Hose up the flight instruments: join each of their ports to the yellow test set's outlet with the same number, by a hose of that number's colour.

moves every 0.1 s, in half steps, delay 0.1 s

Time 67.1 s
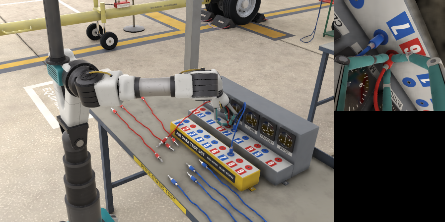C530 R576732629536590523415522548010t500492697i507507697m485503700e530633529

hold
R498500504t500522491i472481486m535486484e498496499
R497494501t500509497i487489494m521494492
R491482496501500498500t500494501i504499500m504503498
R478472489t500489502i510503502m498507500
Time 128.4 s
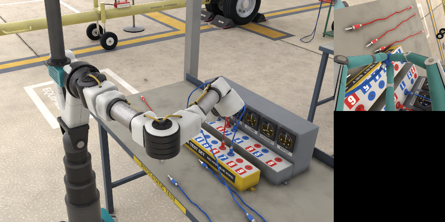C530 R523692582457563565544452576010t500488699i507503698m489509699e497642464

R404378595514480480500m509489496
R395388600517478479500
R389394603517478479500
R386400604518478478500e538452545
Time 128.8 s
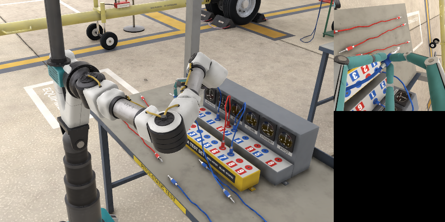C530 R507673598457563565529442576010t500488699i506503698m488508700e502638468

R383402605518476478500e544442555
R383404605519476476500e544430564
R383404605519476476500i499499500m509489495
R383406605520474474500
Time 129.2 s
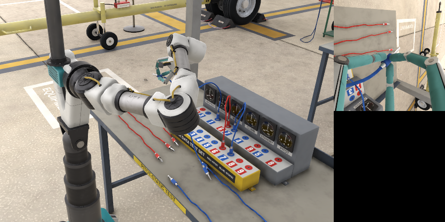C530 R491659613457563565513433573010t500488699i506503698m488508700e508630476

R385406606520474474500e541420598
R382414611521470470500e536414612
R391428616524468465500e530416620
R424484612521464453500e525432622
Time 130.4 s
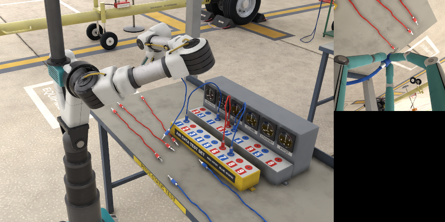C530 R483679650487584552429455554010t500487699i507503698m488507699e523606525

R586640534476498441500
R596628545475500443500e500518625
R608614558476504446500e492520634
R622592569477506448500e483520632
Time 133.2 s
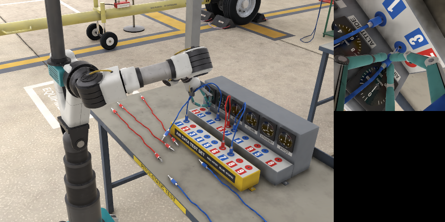C530 R553723661555580524427532561010t500488699i507503698m488509700e526625562

R495504502
R492510503
R495516502
R495516502
R497512501
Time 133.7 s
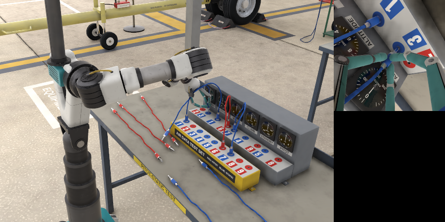C530 R552724661555580524427532561010t500488699i507503698m488509700e526626563

hold
hold
hold
hold
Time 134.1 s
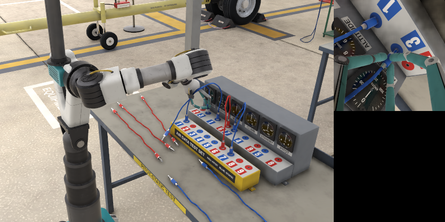C530 R552726661555580524427532561010t500488699i507503698m488509700e526627563

Rt500504499i498499499m506495498
R500496500498500504500t500501500i499500500m502499500
R504496502495498511500t500499500i501500500m499500500
R511492505493494519500t500499500i502501500m499501500
R514492507490492524500t500498500i502501500m498501500
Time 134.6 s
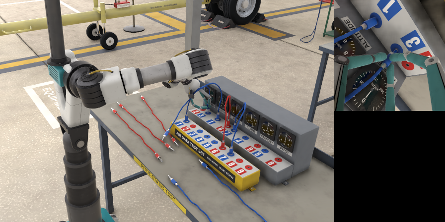C530 R553726661553582523427531560011t500487699i507503698m488510700e526627563

R516490508489490526500t500498500i502501500
R510490507492492521500
R504492504496496512500i503502500m500499499
R499496502
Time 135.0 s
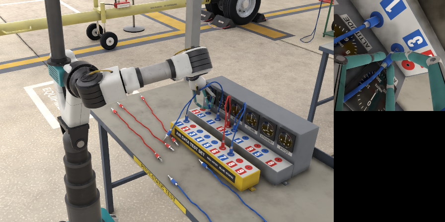C530 R555726662540589521420523555016t500485699i510505698m486511700e526625562

Ri502502500
hold
Ri502501501m500499500
R499498502t500504500i498499501m503496500
R503498504i498499501
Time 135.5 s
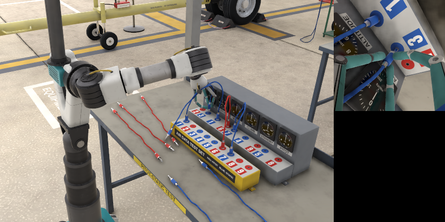C530 R555726662539590521419522555018t500485699i512507698m486509699e526625562

R504498504t500504500i497499500m504497500
Rt500501500i499500500m502499500
Rt500506498i493496498m507495497
Rt500510496i487493495m512492495
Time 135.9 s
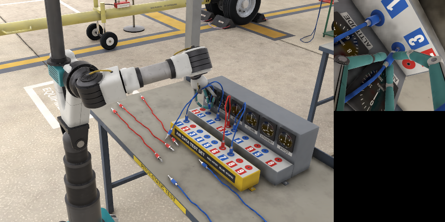C530 R555726663539590521419522555015t500487700i512507699m488508700e526625563

Rt500510496i486492495m513492495
Rm512492495
R497496501
R494496499
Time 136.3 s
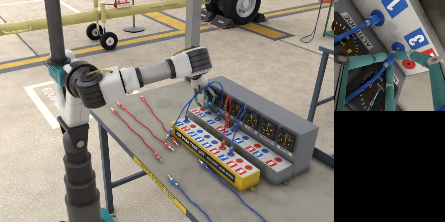C530 R555726663538590521419522555013t500489699i512507699m489508699e526625563

hold
R494496499
hold
hold
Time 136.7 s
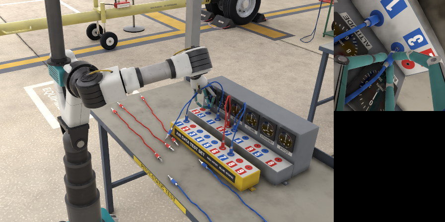C530 R555726662538590521419522555012t500489699i511506699m489507699e526625562

hold
R495500497t500515495i480489492m519488492
R493502496t500522491i472484486m528483486
R494508495t500523491i471484486
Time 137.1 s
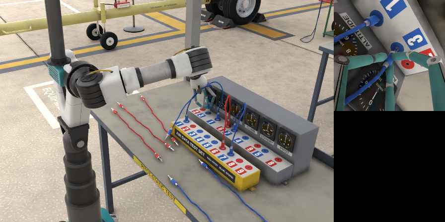C530 R555726662539590521419522555011t500489699i510506699m489507699e526625562

R495512497m528483486
R498516499
R497520501e500508504
R497522501
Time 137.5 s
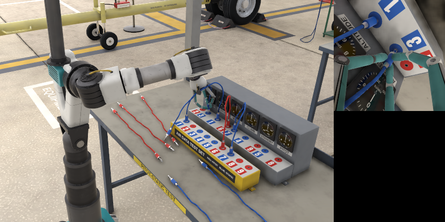C530 R554727662539590521419522555010t500489698i509506698m489507699e526626562

R497524501
hold
hold
R500514500
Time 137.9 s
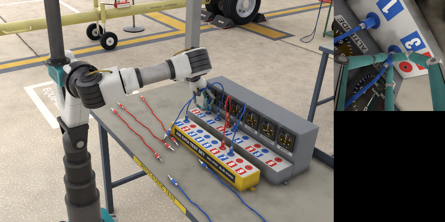C530 R554728662539590521419522555010t500489698i509506698m489507699e526626563

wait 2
R500520500t500525489i470482484m533481483
R499526502t500526489i469481484
R499534502m534481482
R502540501
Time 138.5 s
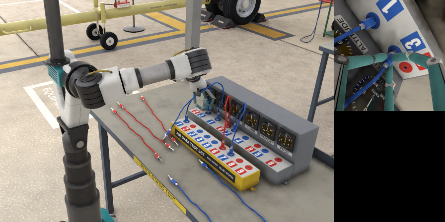C530 R554729662539590521419522555010t500489698i508506698m488506699e526627563

R502546501
R504548502
R504542502
R504526502
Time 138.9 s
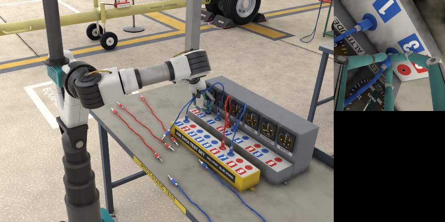C530 R554732662539590521419522555009t500488698i507505696m488506699e526629564

R502510501
R502500501
R502498501
hold
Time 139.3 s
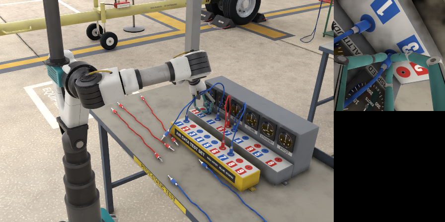C530 R554733662539590521419522555009t500489698i507505697m489506699e526629564

hold
hold
R497494501t500514495i484491494m517490493
R492488498t500499500i500500501m500500501
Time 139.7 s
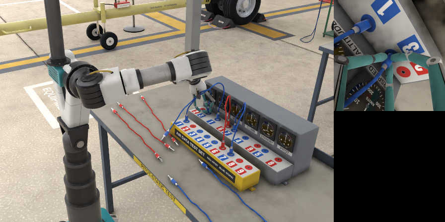C530 R554732662538590521419522555009t500489698i507505697m489507699e527629563

R480476495501502498500i501500500m499500500
R463464488502504496500t500498500i502501500m499500499
R435462479502506496500t500499500m499500499e499470484
R411464472502506496500t500498499i503502500m498501499e496468489
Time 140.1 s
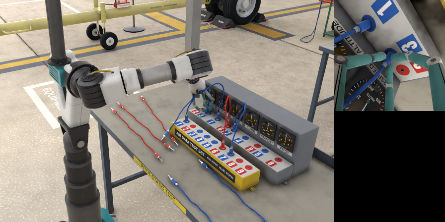C530 R552730661539590521420522556014t500486699i508505697m487508700e527627562

R397450469t500495500i505503501m496502500
R390434470499504497500i506503501m497502500
R389412472499504497500t500497501i505502502
R386404473499504502500
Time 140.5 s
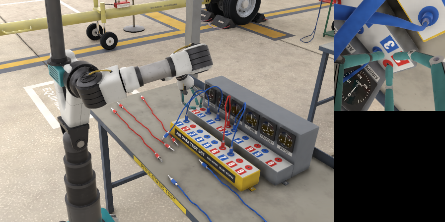C530 R535721656542589520422523559023t500482699i514509698m483509699e525618560

R387422466492504521500i502501501e485442486
R391456455484506541500e493464479
R406508447472508566500e507504477
R421552443465508583500e520546477
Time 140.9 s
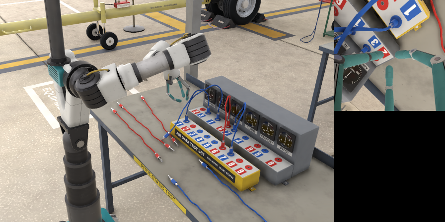C530 R516710650531594515422516560026t500481699i517510699m483510699e524611557

R435582443463508593500
R441594444462508595500
R443592447464508587500
R449582455467506575500
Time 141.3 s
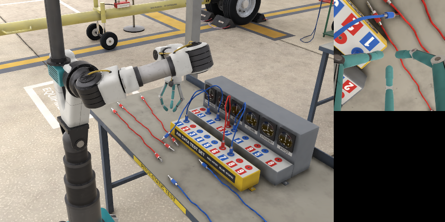C530 R504721640488599497422492562026t500481699i517510699m483510699e527621556

R463554471477504551500
R478528485e502540510
R489506495496500509500
hold
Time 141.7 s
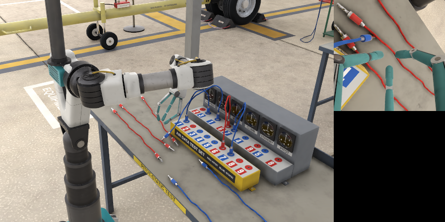C530 R496731633455588484430476567026t500481699i517510699m483510699e529636558

hold
hold
hold
R500504473509510482500
R502512447519520462500
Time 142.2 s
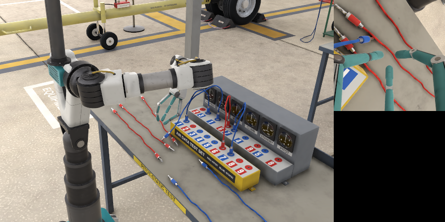C530 R495731633454587484430475567026t500481699i517510699m483510699e529636559

R503518421530530448500
R499522412536534442500
R498530432534530454500e500482379
R501540462524522470500
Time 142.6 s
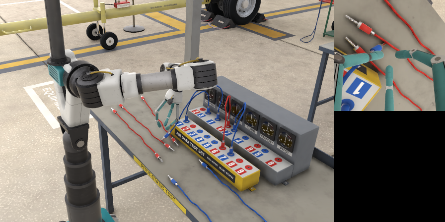C530 R498735624476597500434484574026t500481699i517510699m483510699e530629540

R509544491514512485500
R515542505
R513530506
R506516505501500498500
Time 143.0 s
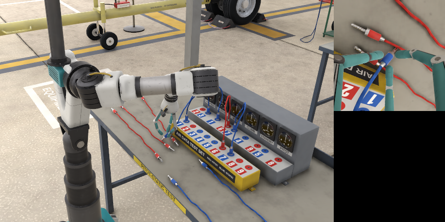C530 R500742620490599512440484578026t500481699i517510699m483510699e530631532

hold
hold
hold
R498498499
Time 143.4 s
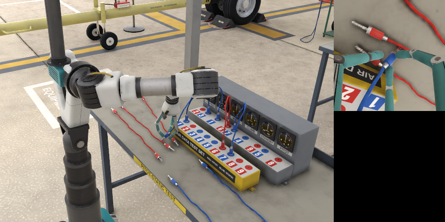C530 R502745620491599513440484578026t500481699i517510699m483510699e530633532

Rt500504500i496497500m504498500
hold
Rt500504500i496497500
Rt500504500i496498500m504498500
Rt500504500i495498500m504498500
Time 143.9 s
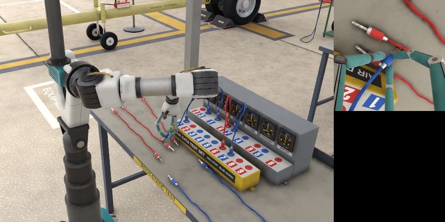C530 R502745620491599513440484578018t500485699i513507700m487508699e530633532

Rt500501500i499500500m499500500
R497498501t500503499i495497498m505497498
Rt500507497i490494495m511494495
Rm511493496
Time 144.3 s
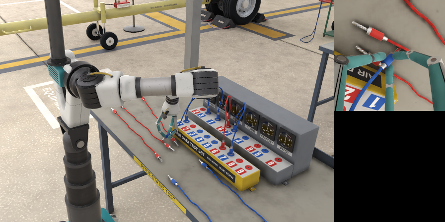C530 R502745620491599513440484578014t500487699i511506699m488507699e530633532

hold
Rt500507498
Ri492496498
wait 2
R497468501t500508497i490495496m512492495
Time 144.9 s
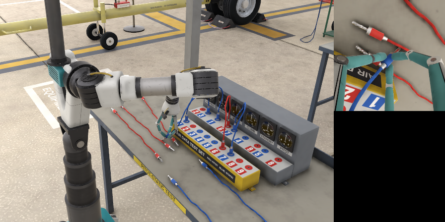C530 R502744620491599513440484578013t500487699i510506699m488507699e530633532

R502434501499502497500t500513495i485491494m518489492
R519398498498504490500m519488492
R542382492497508479500e484428474
R572388486493512452500t500513496m518487492e481418497
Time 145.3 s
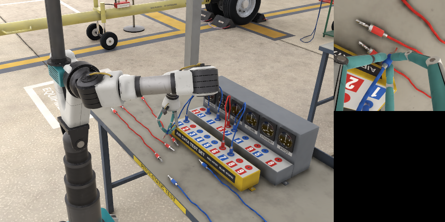C530 R504734620494599513440486579010t500488698i509504698m489508699e529625529

R595406484488514425500i486493495e483422530
R612434491488512411500e489448555
R621458500491510415500e500496554
R613490507494506439500m517486491e511536528
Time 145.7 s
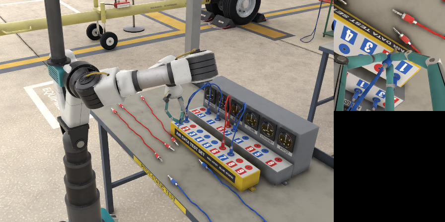C530 R519721617526596507445509583010t500488698i508504698m489508699e527616533

R595514507497504465500e518570500
R561520503i488495495m517485492e514558485
R531514500e508540488
R507504499
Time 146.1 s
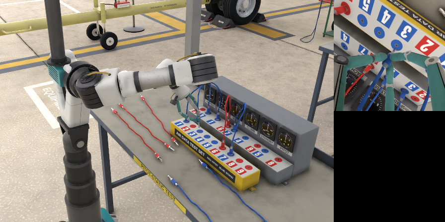C530 R538720618551586503452526584010t500488698i508504698m489507699e529623536

hold
Rm516485492
hold
hold
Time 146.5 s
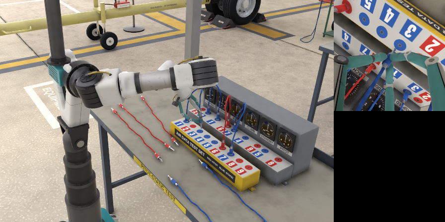C530 R539721618551586503452526584010t500488698i507504698m488507699e529625535

hold
R498506499503500513500
R501514498504500524500t499514495i489496496m516484492
R502512496504500524500
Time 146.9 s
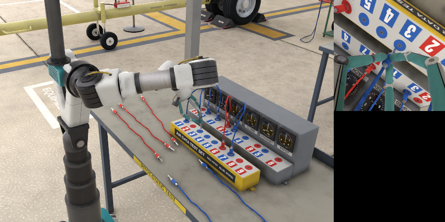C530 R539721618550586503452525584010t500488699i507504698m488507699e529625535

hold
R497500501
hold
Rt499509497i497500499m511488494
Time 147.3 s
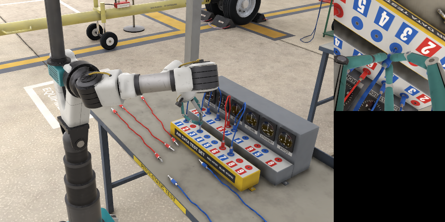C530 R539723617541591505449518584010t500488698i507504698m488507699e529626530

Rt499509497
Rt499510497m513487494
R497500501t499510497m514486493
R499506502
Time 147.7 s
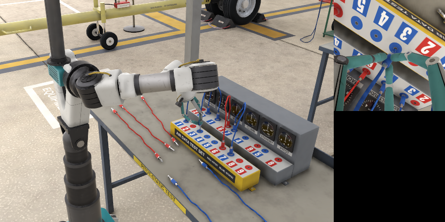C530 R539724617541591505449518584011t500488698i508505698m487507699e529626530

R501512503
R501516503
R499516502
hold
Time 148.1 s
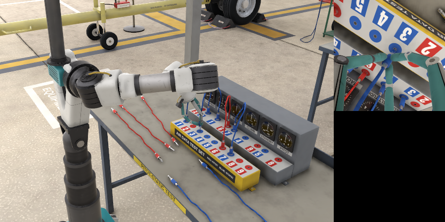C530 R539726618541591505449518584011t500488699i508505698m488507699e530627531

hold
hold
Rt499508497i498499499m512489494
R499498502t500503499i499500500m504496498
R501496503497500501500t500499500i500501500m499500500
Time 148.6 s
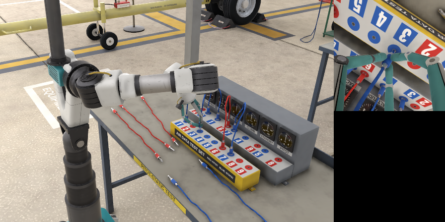C530 R539727617541591505449518584011t500488699i508505698m488507699e530628531

R503496504t500499500i501501500m499501500
R504494504496500500500t500499500m499500500
R504494504i501501500
hold
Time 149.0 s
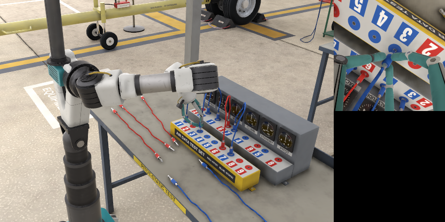C530 R540727618540591503449519584015t500486699i509505698m486508699e530627532

hold
Rm501500500
hold
hold
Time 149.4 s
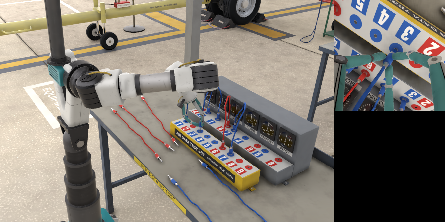C530 R541726618541591503449520584016t500486699i511506699m487508699e530627533

R502498501t500503501i502501501m504498501
R504498502
Rt500504501m504498500
Rt500502499i497498499m503498498
Rt500506497i490495496m507496496
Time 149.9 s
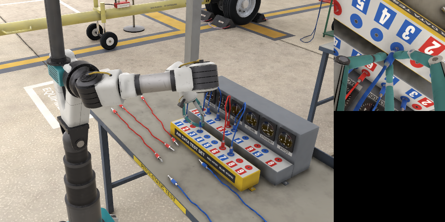C530 R541726618541591503449520584014t500488700i514507699m489507700e530627533

Rt500509496i485492495m511493495
hold
Rt500505498i490495497m507496497
R497496501t500506498m508495497
R496496500t500508498i489494497m509495497
R494496499t500509497i487494496m511494496
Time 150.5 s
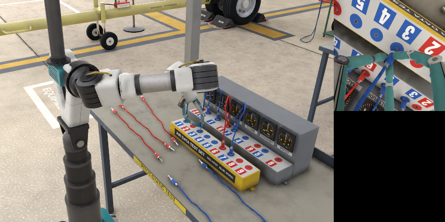C530 R541726618540591503449520584012t500488699i513507699m490506699e530627533

Rt500507498i488494496m509495497
Rt500505498i491495497m507496497
hold
hold
